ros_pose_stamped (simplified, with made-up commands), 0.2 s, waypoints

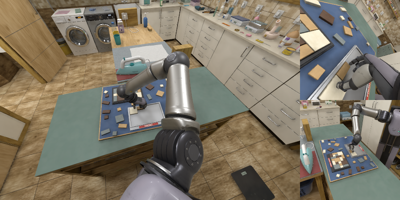R 366 -361 43, 9 10 -99, -69 -71 -13, 40, tips 13 3 105, 12 75 105, 5 36 63, -8 34 55. Base. Head -57 52. Camera 92 -65 634, 34 -51 -79, -84 -55 0
pose: {position: {x: 0.3661, y: -0.3608, z: 0.0430}, orientation: {x: -0.924, y: 0.376, z: -0.023, w: 0.061}}
gripper: {position: 0.0398}
thumb: {thumb_x: 0.0129, thumb_y: 0.0035, thumb_z: 0.1046}
index: {index_x: 0.0124, index_y: 0.0753, index_z: 0.1054}
middle: {middle_x: 0.0053, middle_y: 0.0364, middle_z: 0.0626}
ring: {ring_x: -0.0083, ring_y: 0.0340, ring_z: 0.0554}
base: {forward: 0.0000, left: 0.0000, turn_left: 0.000}
head: {pan: -0.990, tilt: 0.910}

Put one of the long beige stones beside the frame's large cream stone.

pose: {position: {x: 0.3626, y: -0.3642, z: 0.0610}, orientation: {x: -0.924, y: 0.376, z: -0.023, w: 0.061}}
gripper: {position: 0.0392}
thumb: {thumb_x: 0.0127, thumb_y: 0.0044, thumb_z: 0.1046}
index: {index_x: 0.0133, index_y: 0.0739, index_z: 0.1052}
middle: {middle_x: 0.0054, middle_y: 0.0362, middle_z: 0.0619}
ring: {ring_x: -0.0083, ring_y: 0.0340, ring_z: 0.0555}
base: {forward: 0.0001, left: 0.0000, turn_left: 0.001}
